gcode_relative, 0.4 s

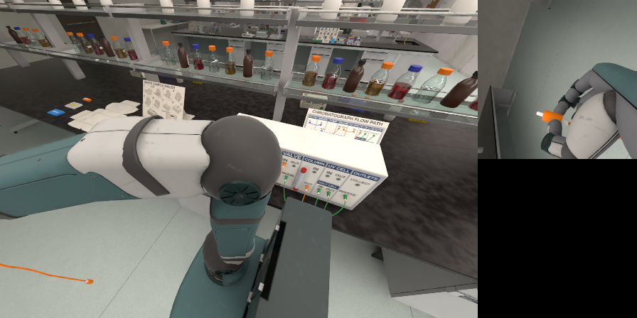R 539 261 1332, 53 84 5, 71 -42 -56, 1, tips 17 35 106, 18 57 108, 7 46 62. Base. Head -66 46. Camera -29 99 1559, 29 -64 -72, -91 -41 0

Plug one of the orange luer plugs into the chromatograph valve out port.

G91 G1 X0.0 Y0.0 Z0.0 A0.0 B0.0 C0.0 S0.0
M100 (base) -18.4 0.0 0.0
